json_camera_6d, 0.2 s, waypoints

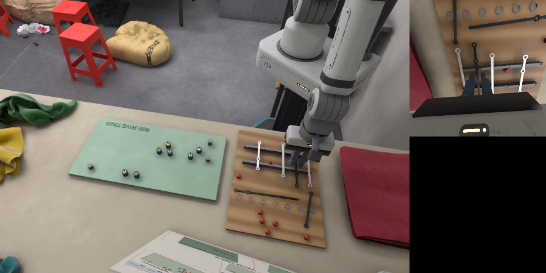R 263 71 742, -3 63 77, -98 -16 10, 14. Base. Camera 650, 2 -63 -77
{"arm": {"position": [0.263, 0.071, 0.742], "rotation": [-0.185, 0.758, -0.625, -0.982, -0.159, 0.098], "gripper": 0.014}, "base": [0.000, 0.000, 0.000]}

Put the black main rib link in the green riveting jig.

{"arm": {"position": [0.263, 0.074, 0.747], "rotation": [-0.185, 0.757, -0.626, -0.982, -0.159, 0.097], "gripper": 0.014}, "base": [0.000, 0.000, 0.000]}
